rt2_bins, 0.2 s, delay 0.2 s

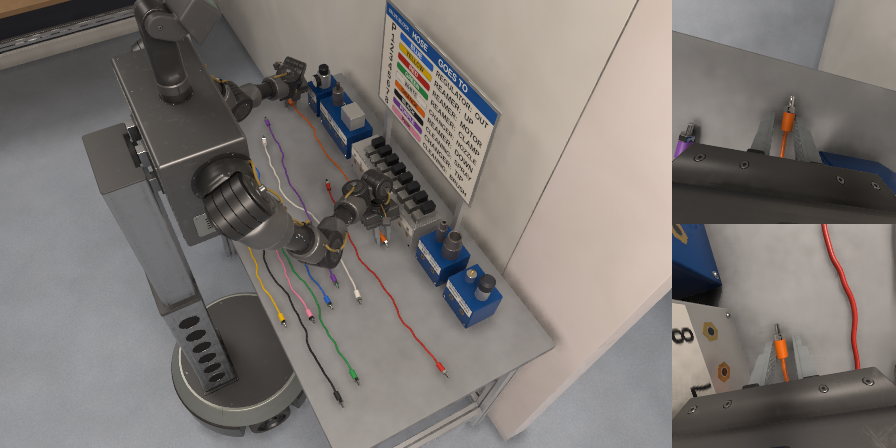R 512 -126 14, 0 -29 -96, -100 3 -1, 24. L 511 569 15, 0 30 -95, 100 1 1, 26. Base. Camera -52 -906 1437, 26 51 -82, 89 -46 0

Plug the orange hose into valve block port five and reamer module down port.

0 128 128 128 128 128 128 254 128 128 128 128 128 128 255 128 128 128
